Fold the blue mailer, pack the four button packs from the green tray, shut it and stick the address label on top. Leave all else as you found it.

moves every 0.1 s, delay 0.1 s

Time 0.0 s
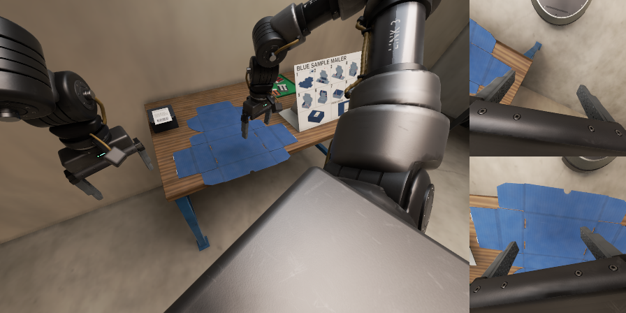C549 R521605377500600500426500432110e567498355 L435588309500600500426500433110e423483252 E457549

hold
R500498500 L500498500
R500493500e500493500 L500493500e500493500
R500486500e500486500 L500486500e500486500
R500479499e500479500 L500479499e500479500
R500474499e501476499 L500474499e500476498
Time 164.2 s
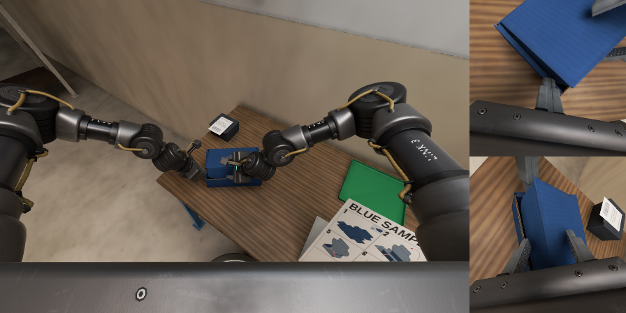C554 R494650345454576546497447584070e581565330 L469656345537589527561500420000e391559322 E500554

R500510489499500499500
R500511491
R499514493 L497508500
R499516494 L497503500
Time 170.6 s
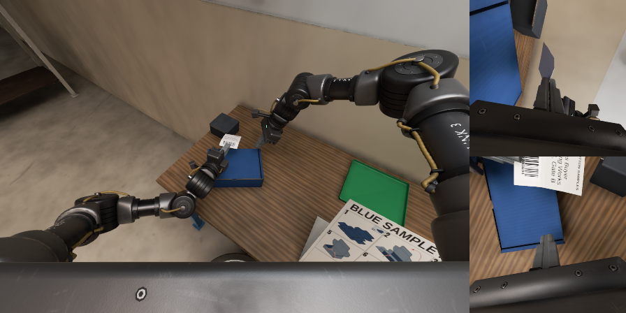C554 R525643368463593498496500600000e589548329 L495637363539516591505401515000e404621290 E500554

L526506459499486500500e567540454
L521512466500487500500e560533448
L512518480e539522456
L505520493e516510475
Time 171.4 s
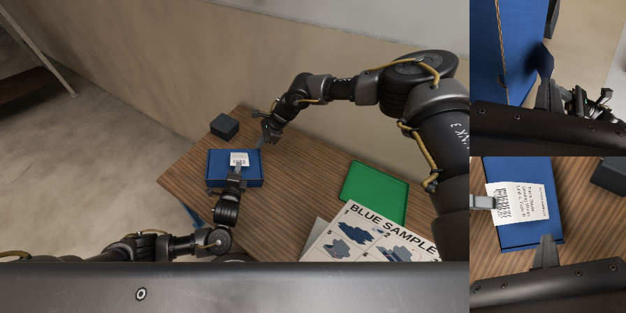C554 R525643368463593498496500600000e589547329 L505645347521518596502402517000e432639267 E500554

hold
hold
R489503499 L500509500
R477506498500501500500 L500517499
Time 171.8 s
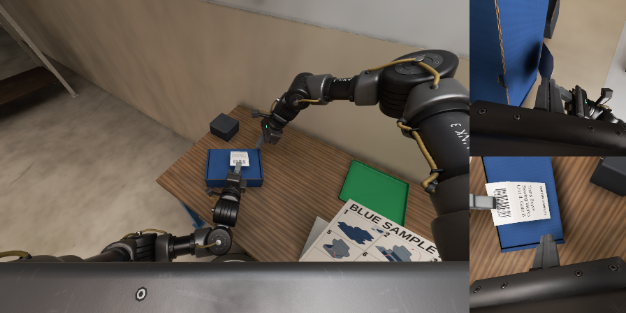C554 R524643368463593498496500600000e588548329 L505645348521517596502402517000e432639267 E500554

R465510497500502500500 L500519498
R460512497500503500500 L499515497
R461514496500503500500 L499512497
R469515497 L500510497
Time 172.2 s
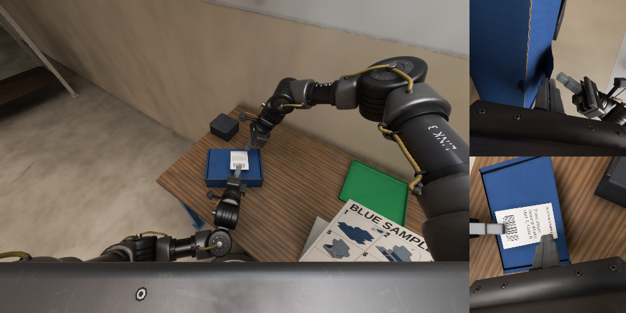C554 R512647367463593499498501600000e580551331 L505651347521517596502402517000e432639266 E500554

R482516498
R493516499 L501502499
R499513500
R500509500
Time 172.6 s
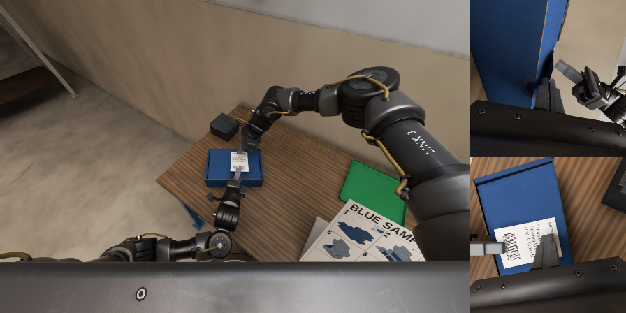C554 R505654367463593499500501600000e572557331 L505653346521517596502402517000e432639265 E500554

R500507501
R500508500
R500507500
R501507499 L500499500500500500512
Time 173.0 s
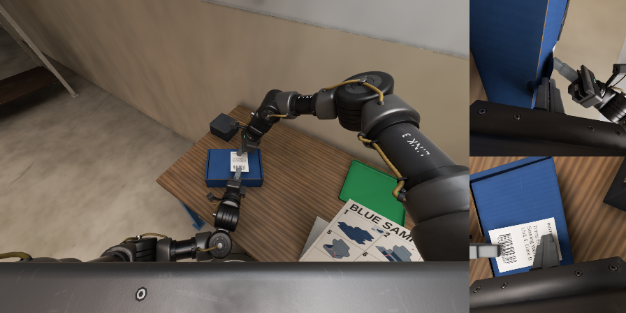C554 R505655367462593500500500600000e572559331 L505653346521517596502402517000e432639265 E500554

L500498500
L500496500
hold
hold
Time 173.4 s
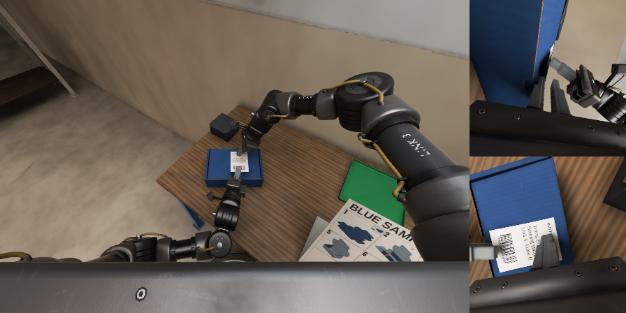C554 R505655367462593500500500600000e572559331 L505652347521517596502402517012e432639265 E500554

hold
hold
L500500501
hold
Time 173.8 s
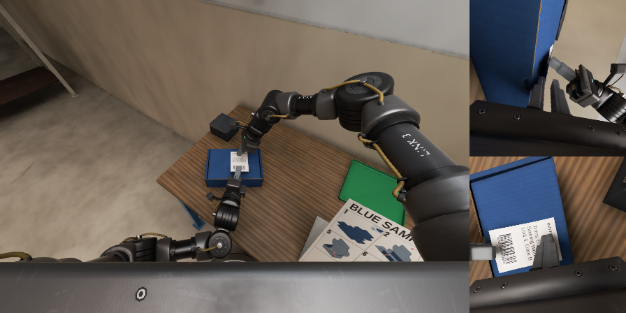C554 R505655367462593500500500600000e572559332 L505652346521517596502402517012e432639265 E500554

hold
L500500497
L500499491
L500498483
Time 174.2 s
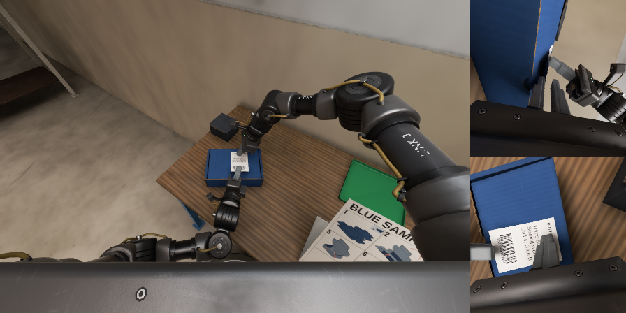C554 R505655367462593500500500600000e572559332 L505652345521517596502402517012e432640264 E500554

L500497477500500500510e501506476
L500496470e502508466
R500506500 L500492466500500500528e504508458
R500501500 L500487466e505506458
